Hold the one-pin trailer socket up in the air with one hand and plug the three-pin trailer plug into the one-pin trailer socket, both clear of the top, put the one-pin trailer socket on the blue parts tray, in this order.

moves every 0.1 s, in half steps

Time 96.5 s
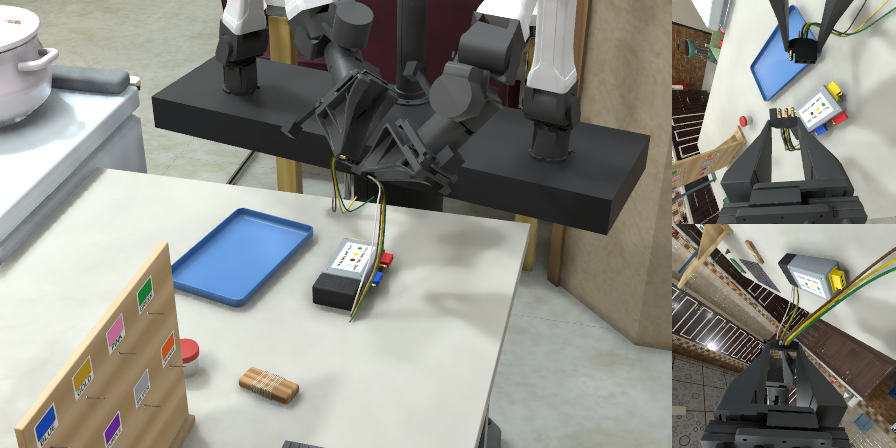C532 R499688598514530406567567532032 L508683580427568492560569541032

R434450559471496529500 L468452560468510524500
R450450544471496529500 L464460558468510524500
R474456523473496527500 L462472556468508522500
R500466498478496520500 L467486546476506517500
R514478482483496514500 L473494533481504514500
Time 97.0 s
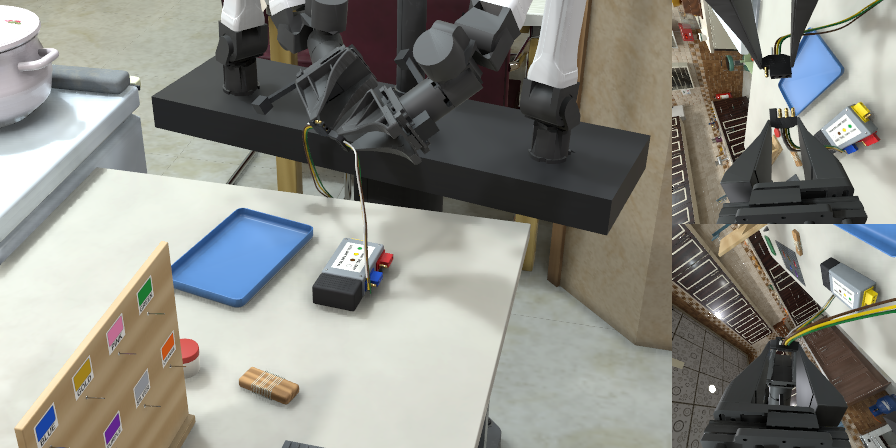C532 R492680603513514402550584519032 L500677593417553485550584520032

R514492482 L484496518489502509500
hold
R507492493496500500500
hold
hold
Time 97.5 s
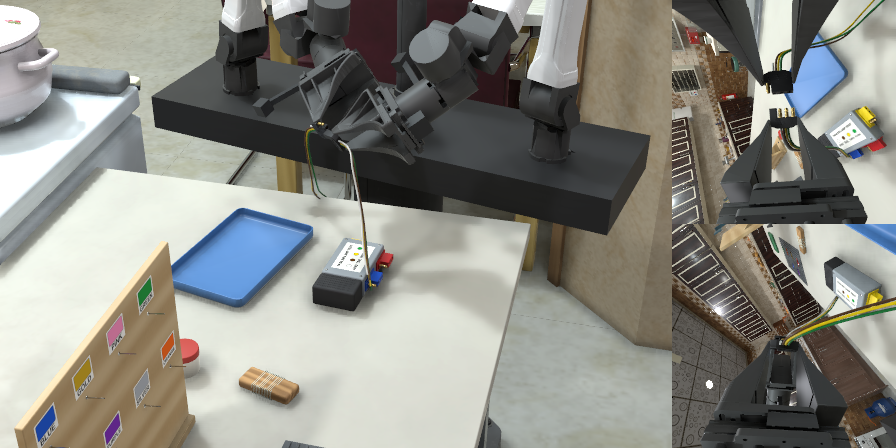C532 R493680602513514402548586518032 L499678595416552484549585517032

L501492506496498502500
R507492493498500500500 L505492510496494500500
R507494493 L505490513494490499500
R506496495498500502500 L506488515494488499500
R506498495 L506490515494488499500
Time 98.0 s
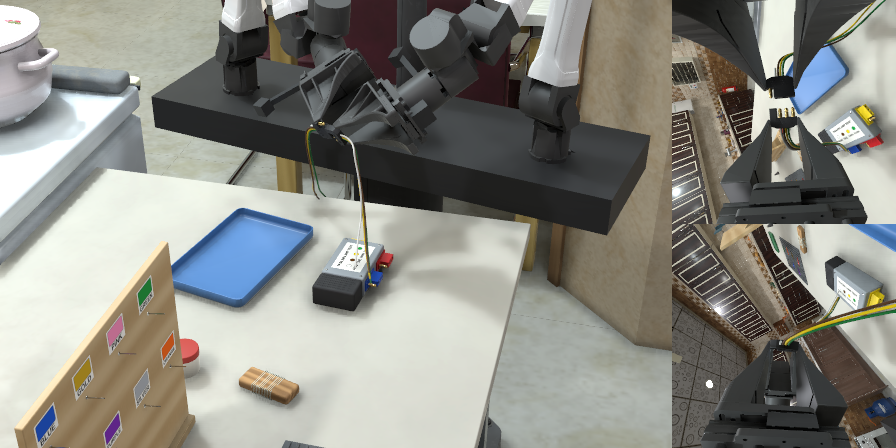C532 R493680602513513402548586518032 L499676597417551477548586517032

R506498495500500502500 L506492515494490501500
R506498495 L501496512
R506498495 L499498506
L498496502498498502500
hold
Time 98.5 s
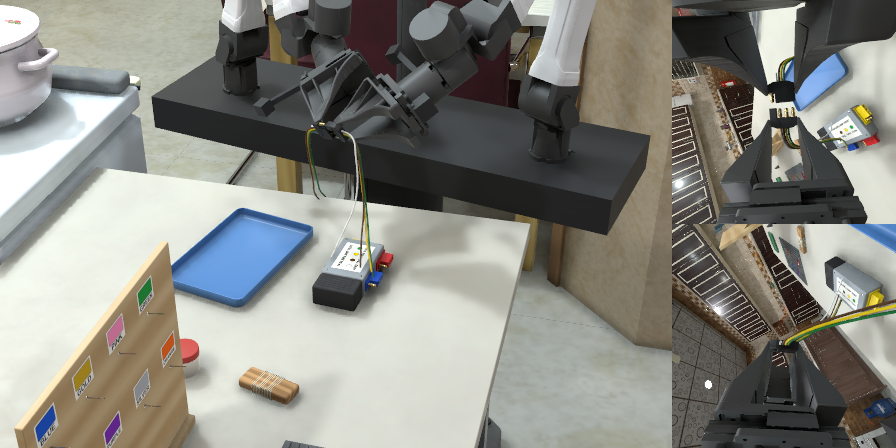C532 R493680602513514402547586519032 L499676598418551473548586517032

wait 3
R506496495 L498494502
R508496495 L498492502
R508498495 L498490502498500504500
R508498495 L496490504
hold
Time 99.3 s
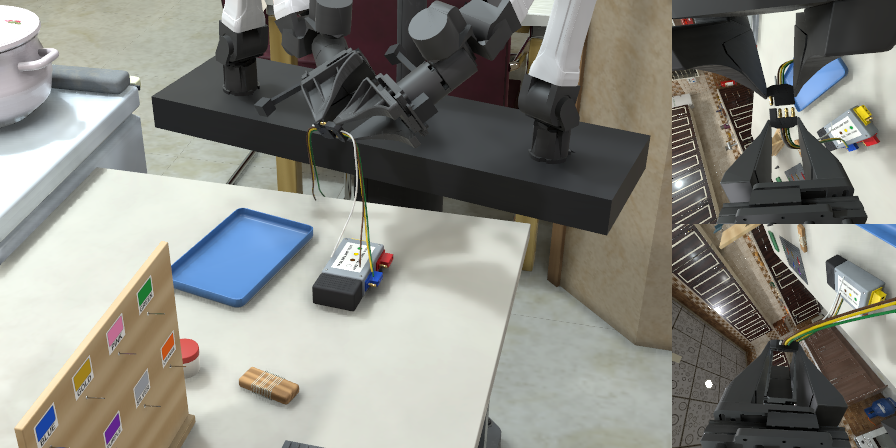C532 R494680601514514402547586518032 L499676598418551473548586517032

R508498495498500500500 L496490504
R511496493498498500500 L497492506498502504500
R515490492496498498500 L495494513498504504500
R517484492494496497500 L494494517500506504500
R517482492494494497500 L494496519
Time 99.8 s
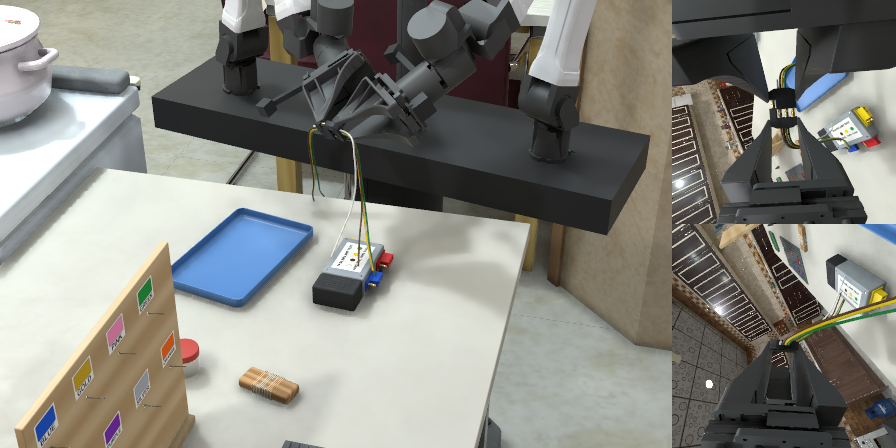C532 R494680601514513402548586518032 L499676599418551473548586517032

R519480492 L494496519502506504500
hold
L494496519502508504500
hold
hold
R517482492 L494494521
R517484492 L495494525503510506500
R515486492496496498500 L495492527
R513488493 L493490529505512506500
R511490493 L493490531505514506500
R511492493498496498500 L492488533
hold
hold
R515488494496494498500 L493492531
R517484494496494496500 L493492529505512506500
R515486492
R511490493498496498500 L493490533505514506500
R509494493 L492488535505516508500
R512496495500496500500 L492486537
R512496495
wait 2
R537466492489486491500 L490496557513524505500
R561434487478476484500 L490506579518532502500
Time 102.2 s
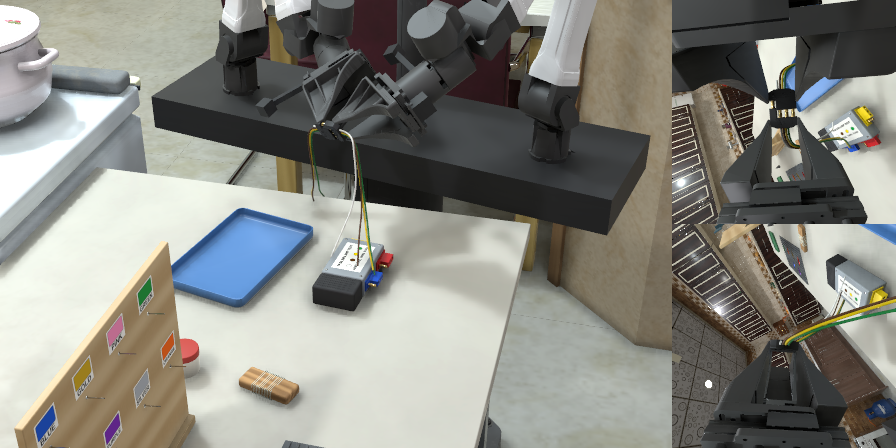C532 R494679601514513402548586518032 L499676600418551474548586516032

R585402485469466477500 L492514610526544501500
R609368486459456470500 L493520644536558502500
R632334490450444465500 L497522675546570501500
R652308494441434460500 L502526703552582498500
R671314498442424468500 L507532711548588497500
R685322502445416474500 L507534712542592497500
R686310504443418458500 L498508703539590506500
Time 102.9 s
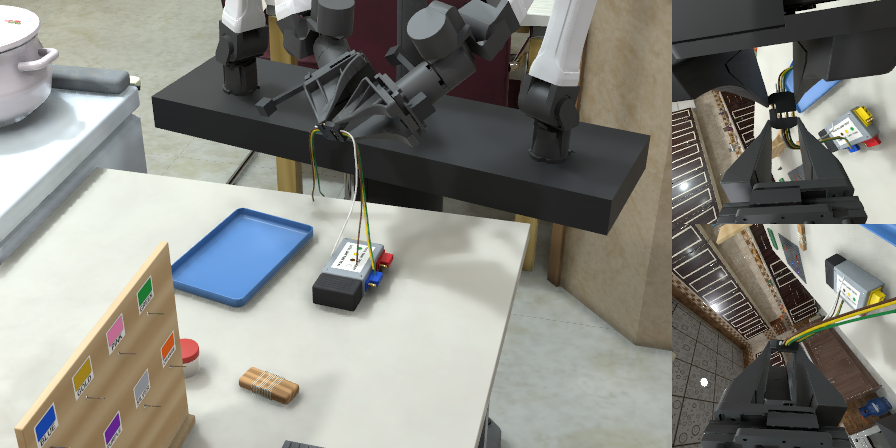C532 R496679600517513402545587520032 L498676602417551476549586513032

R679286503437422438500 L485482697538586516500
R663254499428430429500 L487486695550580513500
R648232496418436430500 L497502695563574505500
R646244496420436448500 L512530702570572492500
R652262496424434464500 L525554709572572482500
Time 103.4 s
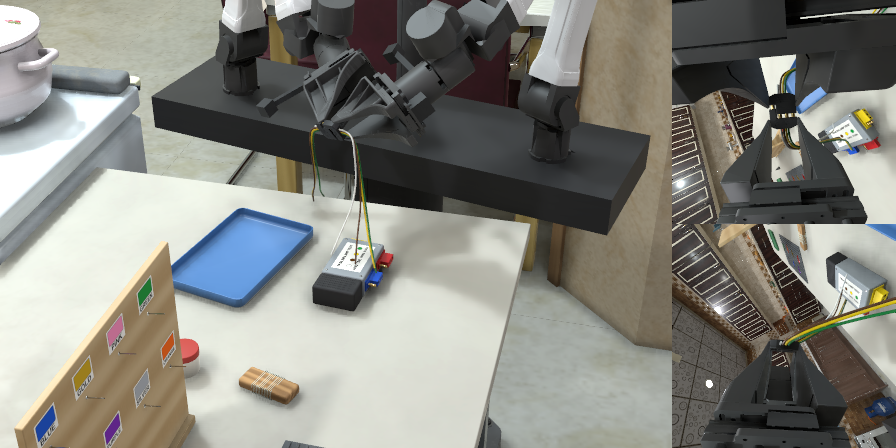C532 R495678600515512402549585517032 L498676602417550476547586517032

R669292500433426473500 L523552709563578485500
R685314502443418472500 L514536706548586493500
R685304502443418456500 L501508699539590506500
R681284503437420438500 L489484694538588516500
R665256502426428430500 L491488694550582513500
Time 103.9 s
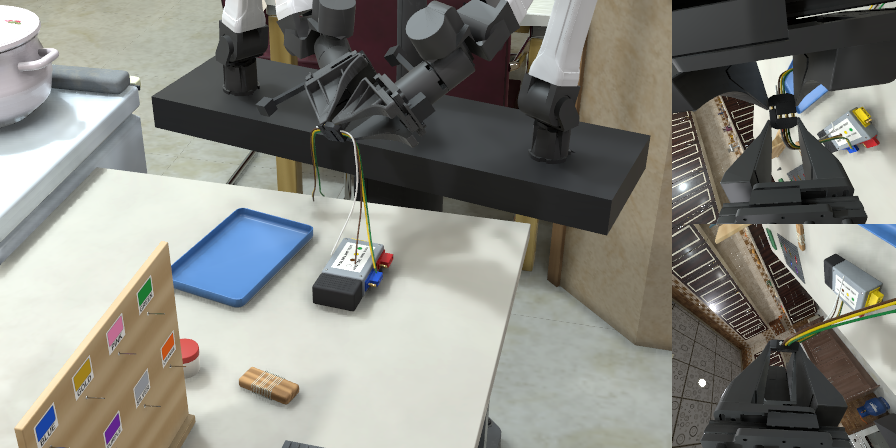C532 R496679600517513402547586519032 L498676602417551476549586514032

R649232500418436428500 L497502693561574507500
R649244500418436449500 L514530702570572492500
R651264498424434464500 L526554706572572482500
R667294500433426473500 L524550707561578485500
R680316505443418472500 L516534703548586495500
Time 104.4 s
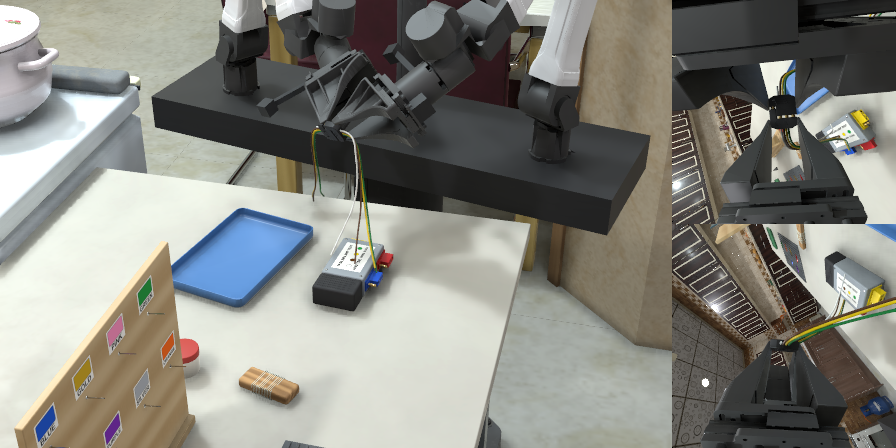C532 R496679600516513402546587519032 L498677602418552476549586518032

R682306505441420456500 L501506697537590506500
R678286505437422440500 L489484692534588516500
R659256501428430431500 L491486692546582513500
R643234499418438430500 L499500691559576508500
R641244499420438446500 L513530698568572495500
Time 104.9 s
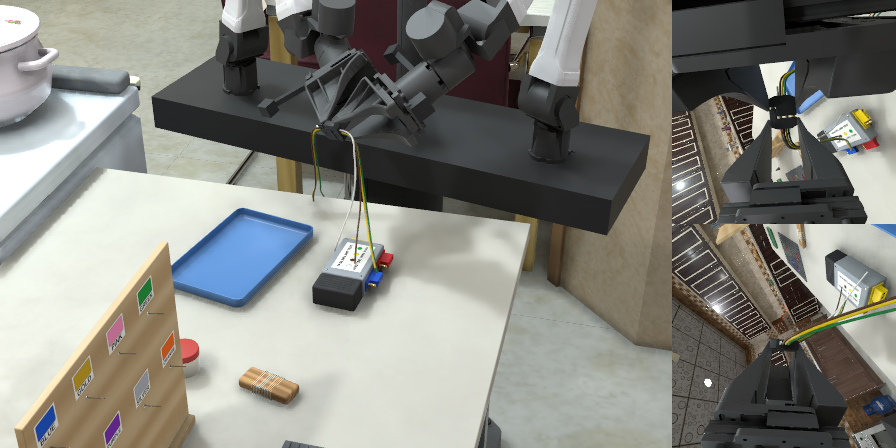C532 R496678600516512402549585518032 L498676602417551476548586517032

R646264496424436464500 L526554702573572484500
R663294501433428471500 L524552703561578485500
R677318503443420472500 L516538701548586493500
R682308505443420456500 L501512695539588506500
R675286503439422440500 L490488690536588516500
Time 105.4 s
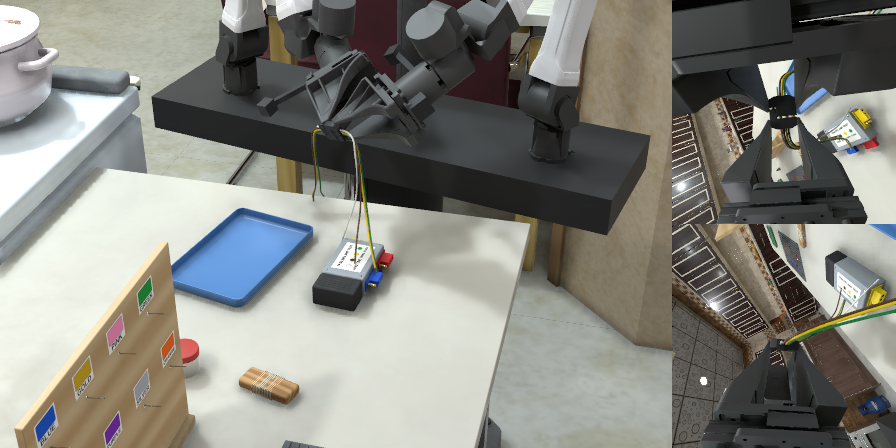C532 R497679600518513402546587519032 L498676602417551476549586515032

R657258501428430431500 L492492688546582513500
R641236501420438432500 L499506691561574505500
R639246499420440448500 L514534700570572492500
R644266496424438464500 L526558704572570482500
R661298499435428473500 L524556705561578485500
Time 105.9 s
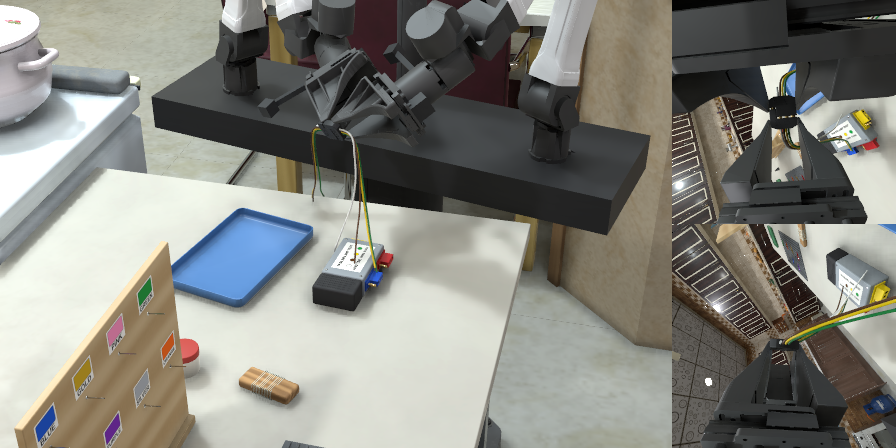C532 R496678600516511402549585518032 L498676602417551476548586517032

R675322503443420474500 L516542703548584493500
R677312503443420456500 L503514697539588506500
R671290504439424440500 L491488692536588516500
R655264501428432431500 L492492690546582513500
R639244501420440432500 L501508691561574505500
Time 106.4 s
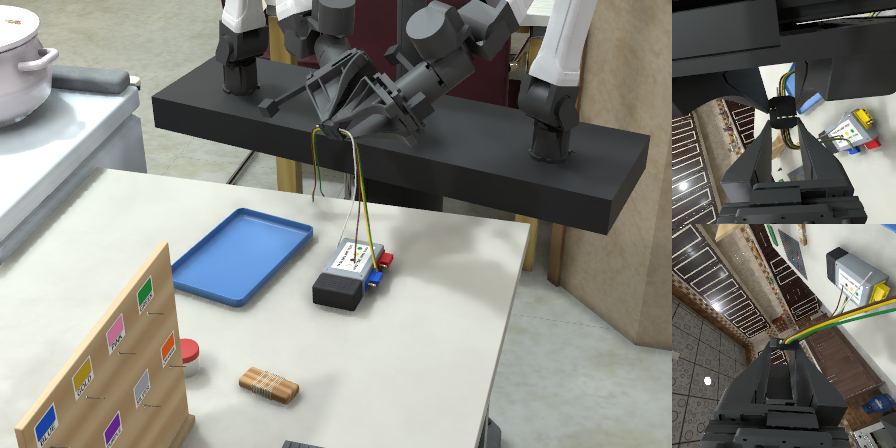C532 R497678600517511402549585518032 L498676602417550476548587515032

R639252499420440448500 L515534698570570492500
R639274499426440466500 L528556700572568482500
R628312494440444468500 L522548681561564485500
R612352492454452469500 L511532654546558493500
R589386490465464474500 L505524622536548496500
